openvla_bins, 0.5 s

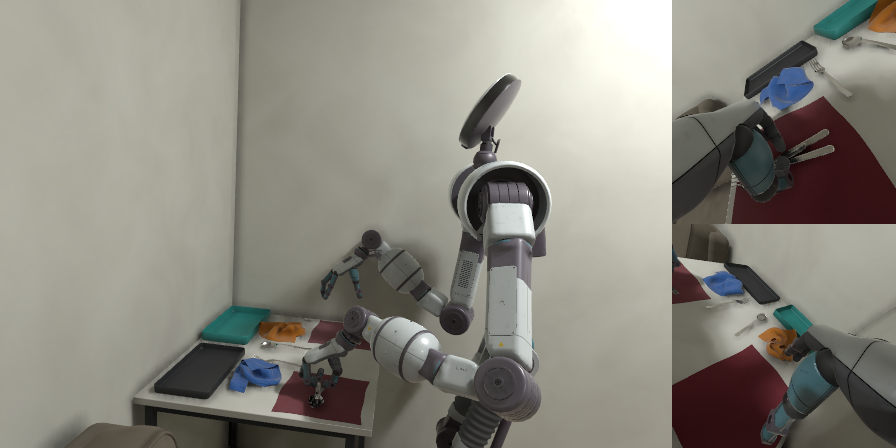R 26 287 1848, -6 99 14, -97 -2 -23, 119, tips 21 -14 152, 30 130 154, 6 130 155. L -52 492 1365, -6 99 14, 100 6 -5, 2, tips 24 -41 133, 27 -72 136, 9 -54 85. Base. Camera 704, 6 -99 -14

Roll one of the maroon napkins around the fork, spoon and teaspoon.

128 128 128 128 128 128 255 128 128 128 128 128 128 128 128 128 128 126 128 128 128 128 19 128 127 128 128 127 128 128 128 131 128 128 128
